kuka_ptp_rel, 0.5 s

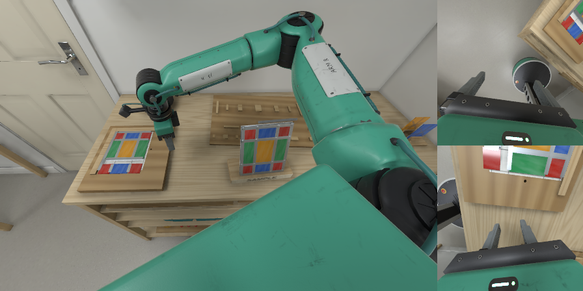R joints 100 27 -104 108 -85 78 -1, 523 -60 104, 1 1 -100, 98 -17 1, 45. L joints 126 83 -100 127 110 -108 47, 384 402 274, 0 0 -100, 0 -100 0, 110. Torso joints 585. Base. Head -28 52. Camera 121 -34 549, 54 -29 -79, -47 -88 0

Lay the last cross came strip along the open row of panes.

R: PTP_REL {A1 1.28, A2 17.10, A3 -1.75, A4 6.87, A5 -1.56, A6 1.12, A7 -21.46}
L: PTP_REL {A1 0.09, A2 -0.01, A3 0.08, A4 -0.14, A5 0.11, A6 -0.15, A7 -0.07}
SET_torso({t1 -1.4})
